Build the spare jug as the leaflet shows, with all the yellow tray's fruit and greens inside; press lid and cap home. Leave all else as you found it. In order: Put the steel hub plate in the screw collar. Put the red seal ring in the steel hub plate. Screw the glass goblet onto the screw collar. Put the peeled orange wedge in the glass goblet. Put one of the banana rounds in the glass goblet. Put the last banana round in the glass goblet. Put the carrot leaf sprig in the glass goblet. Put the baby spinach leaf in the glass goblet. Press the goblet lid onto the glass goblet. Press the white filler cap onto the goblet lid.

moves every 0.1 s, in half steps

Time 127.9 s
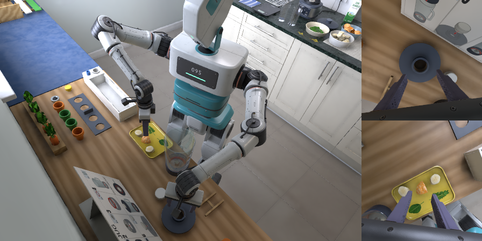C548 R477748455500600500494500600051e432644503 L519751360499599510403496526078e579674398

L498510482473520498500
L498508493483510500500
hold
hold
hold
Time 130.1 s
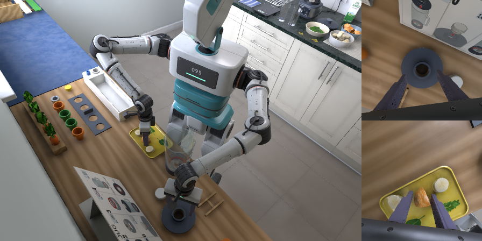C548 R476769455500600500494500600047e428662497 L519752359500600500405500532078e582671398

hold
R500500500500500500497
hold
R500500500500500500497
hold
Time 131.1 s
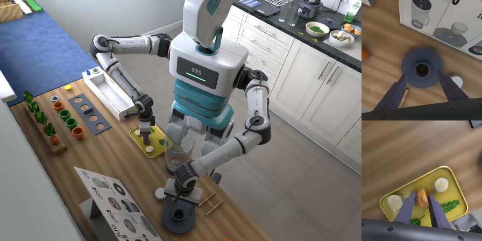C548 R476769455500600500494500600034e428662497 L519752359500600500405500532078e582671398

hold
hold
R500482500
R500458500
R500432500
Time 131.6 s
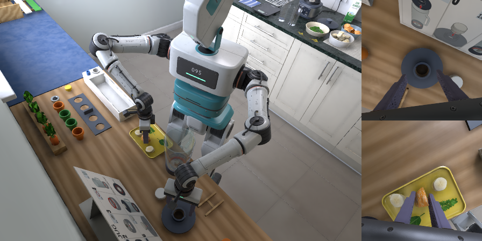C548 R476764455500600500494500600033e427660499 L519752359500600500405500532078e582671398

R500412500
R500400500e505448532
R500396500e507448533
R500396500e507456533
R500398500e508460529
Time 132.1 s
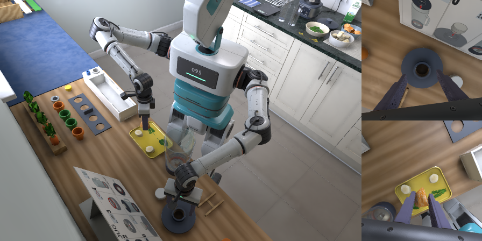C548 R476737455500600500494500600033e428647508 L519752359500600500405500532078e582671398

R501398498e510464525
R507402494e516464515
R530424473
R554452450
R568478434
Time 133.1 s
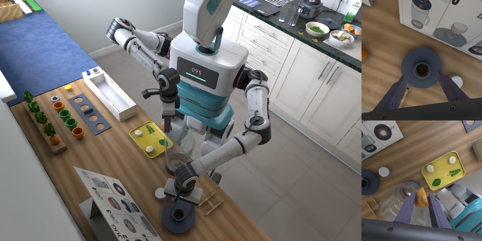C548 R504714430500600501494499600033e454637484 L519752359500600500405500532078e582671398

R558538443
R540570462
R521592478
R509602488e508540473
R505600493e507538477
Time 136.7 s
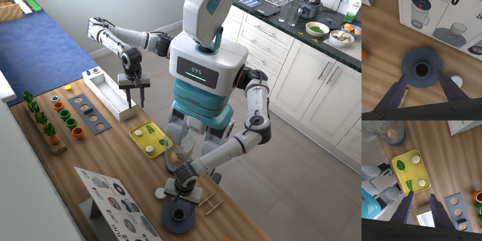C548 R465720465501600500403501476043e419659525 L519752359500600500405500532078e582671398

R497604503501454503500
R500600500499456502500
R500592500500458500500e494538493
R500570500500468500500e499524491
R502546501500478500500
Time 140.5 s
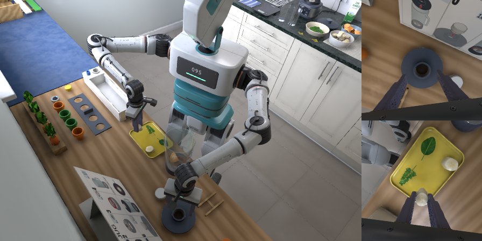C548 R466754465500600500465500406030e417674520 L519752359500600500405500532078e582671398

R500396500e505450510
R500396500e505454508
R500394500e506458507
R503394497e510452502
R510402491
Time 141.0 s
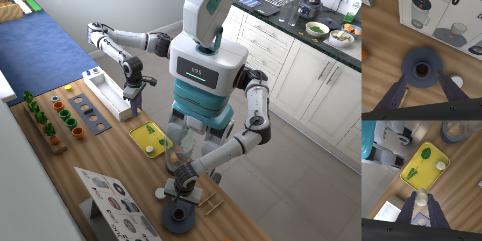C548 R466725465500600500465500406030e418661523 L519752359500600500405500532078e582671398

R531428469
R558460445
R572484431
R577496429e551474406
R577500427e555478412
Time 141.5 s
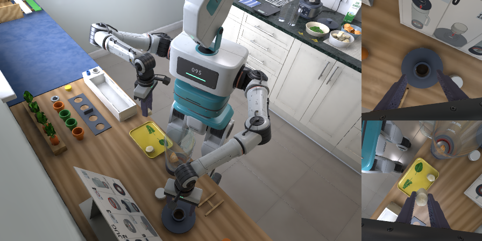C548 R481714451500600501465501406030e428652503 L519752359500600500405500532078e582671398

R577502427e560486416
R577502427e565492420
R578502425e569496426
R578502425e576498431
R575508428
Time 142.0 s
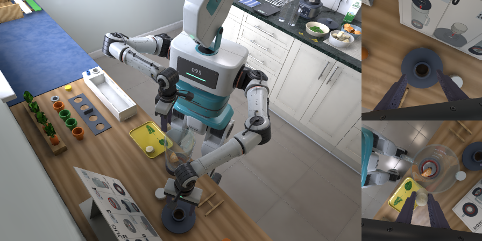C548 R503714430500600502465501406030e448649480 L519752359500600500405500532078e581671398

R561536442
R544568457
R525590473
R511600487e505542482
R505602493e501540487
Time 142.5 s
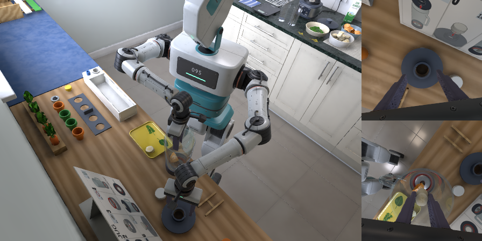C548 R514732420500600501465501406030e458659469 L519752359500600500405500532078e582671398

R504594495
R504570495
R503546497498500499515
R501522498
R500506500
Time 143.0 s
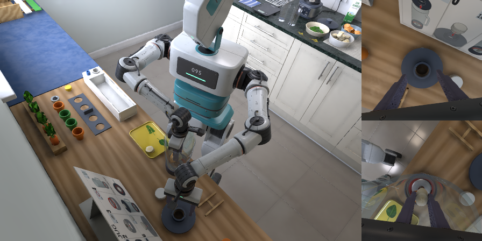C548 R515749419500600500465501406030e459667467 L519752359500600500405500532078e582671398

hold
hold
hold
hold
hold
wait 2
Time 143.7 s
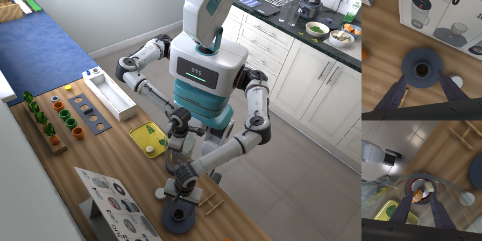C548 R515749419500600500465500406045e459667467 L519752359500600500405500532078e582671398

R499480502
R497454503
R495428502
R493408502e499450515
R492396503e502444516
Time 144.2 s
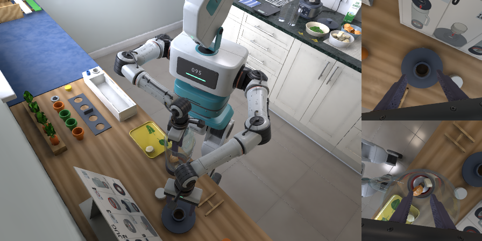C548 R514734420500600500465500406045e458660469 L519752359500600500405500532078e582671398

R487396506e497450518
R465414514501490498500e474466529
R439436526500478494500e446484541
R419466537502468490500e424504552
R407490541502462488500e418518558
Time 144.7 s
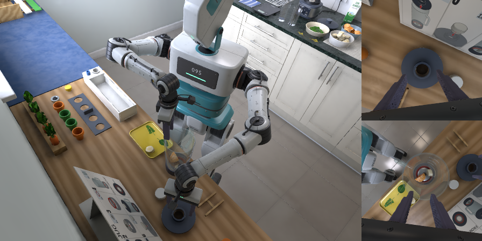C548 R501714425505600500479501402045e447653480 L519752359500600500405500532078e582671398

R404502542502462488500
R406506543502460488500
R421532538502456488500
R442560527503454486500
R470586516502456488500e478552513
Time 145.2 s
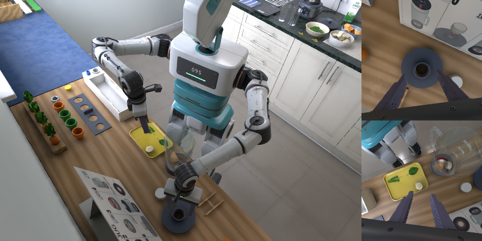C548 R479720436516598506520503402045e428665495 L519752359500600500405500532078e582671398

R492602505502460490500
R501604503502462490500
R504596501502466490500
R502572501501474492500
R502548501500482496500
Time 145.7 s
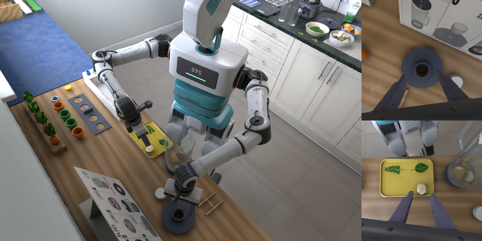C548 R478746437523596515551501414045e428680493 L519752359500600500405500532078e582671398

R500524500499492497500
R500506500498498499500
hold
hold
R500500500
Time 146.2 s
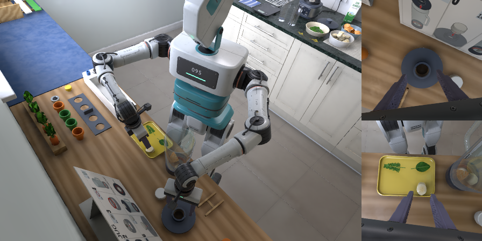C548 R478749437523596515555500416045e427682493 L519752359500600500405500532078e582671398

hold
R501508503e501496498
R507524505
R510540508
R513554509
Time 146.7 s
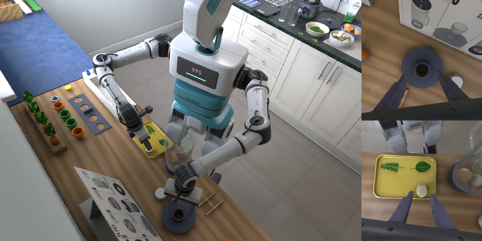C548 R480756438523596515555500416045e427683493 L519752359500600500405500532078e582671398

R515556512
R513552509
R510542506
R509532505
R505520504
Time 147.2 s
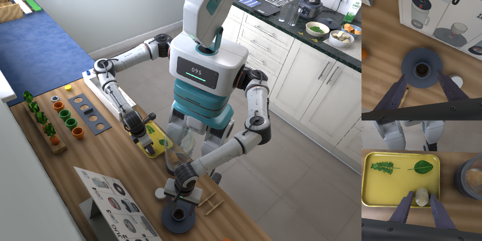C548 R483768440523596515555500416045e428690493 L519752359500600500405500532078e582671398

hold
hold
R500500500500500500497
R500500500500500500496e501494496
Re501494496
hold
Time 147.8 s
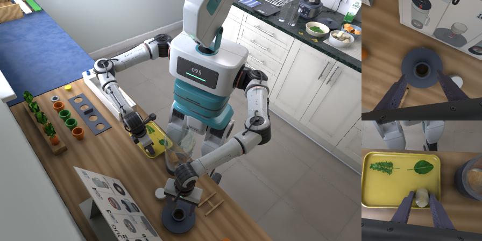C548 R483768440523596515555500416041e428690493 L519752359500600500405500532078e582671398

R500500500500500500497
hold
R500500500500500500497
hold
R500500500500500500497
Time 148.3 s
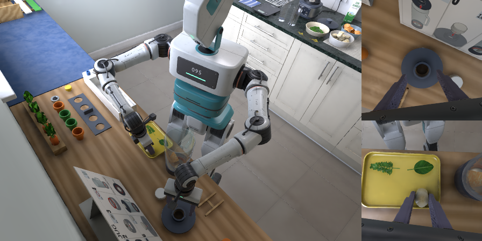C548 R483768440523596515555500416034e428690493 L519752359500600500405500532078e582671398

hold
hold
hold
R500480500500500500497
R500456500500500500496
R498428499499500502509
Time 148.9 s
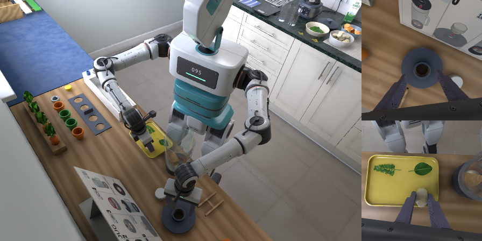C548 R483763440523596515555500416031e428688493 L519752359500600500405500532078e582671398

R498408499499500504500e495450502
R499398497498500506497e497442501 Le500500500
R500396500498500506509e503442499
R500394500498500506500
R498394499496500505500
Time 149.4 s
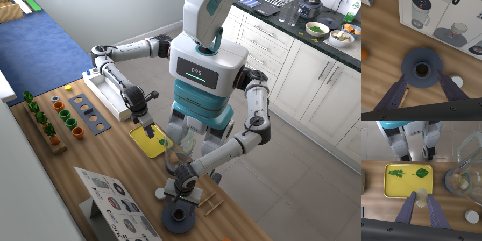C548 R482736440518598512554500416032e428673494 L519752359500600500405500532078e582671398

R499394497496500505500
R504400495498500506500e516446493
R531420482498500506500e532448472
R559444465497500507500e551458451
R578472453495500507500e565470437
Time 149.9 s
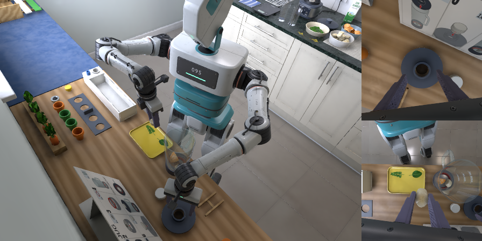C548 R491711435512599508554501416032e435659488 L519753359500600500405500532078e581671398

R588492448496500505500e569480437
R591504447496500505500e578486436
R587512448493500506500e577492444
R567542459493500506500e557510458
R545576472493500506500e533530470
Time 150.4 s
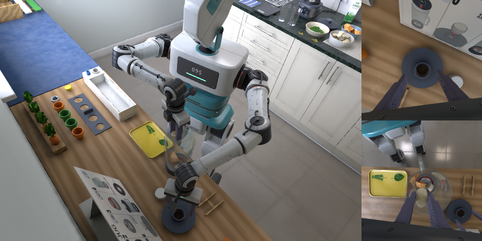C548 R513717422505600505554501416032e455657472 L519752359500600500405500532078e581671398

R523598485494500504500e512540481
R509604493494500504500e501544487
R504600495496500505500e499540491
R504592495496500505500
R503572497
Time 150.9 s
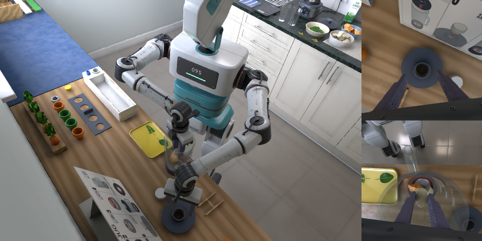C548 R515744420501600501554500416032e458668468 L519752359500600500405500532078e582671398

R503548499497500501517
R501522498499500502500
hold
R500500500
hold
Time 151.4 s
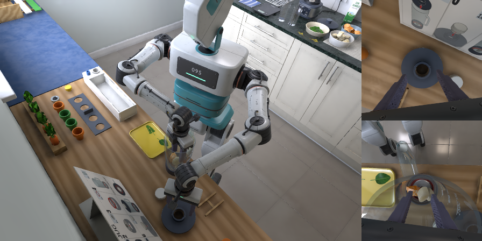C548 R516748420500600501555501416049e458671467 L519752359500600500405500532078e582671398

hold
hold
hold
R499478502500508500500
R497454503500516500500
R496426505500524500500e499456508
